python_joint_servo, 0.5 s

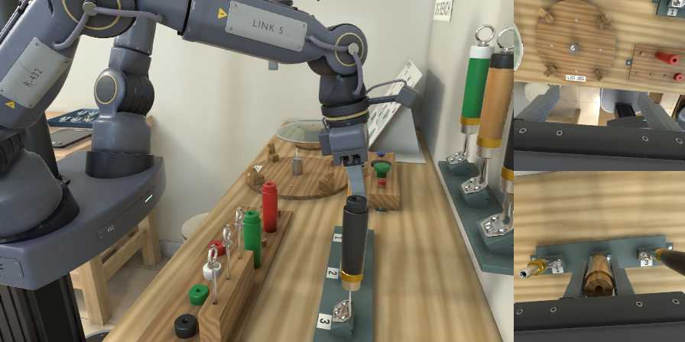R joints -13 54 12 62 -37 63 34, 636 -57 155, 22 0 -98, 0 -100 0, 30. L joints -11 9 -11 86 -18 85 2, 428 294 321, 0 0 -100, 0 -100 0, 110. Torso joints 507. Base. Camera 637 -640 421, -26 89 -37, 96 27 -3
right.servo_j([-0.224, 0.950, 0.203, 1.082, -0.645, 1.102, 0.593])
right.gripper.move(0.030)
left.servo_j([-0.192, 0.165, -0.185, 1.503, -0.320, 1.483, 0.039])
left.gripper.move(0.110)
torso.move(0.507)
base.move(0.000, 0.000, 0.000)

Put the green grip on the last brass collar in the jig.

right.servo_j([-0.224, 0.949, 0.202, 1.089, -0.645, 1.098, 0.596])
right.gripper.move(0.043)
left.servo_j([-0.192, 0.165, -0.185, 1.502, -0.320, 1.484, 0.039])
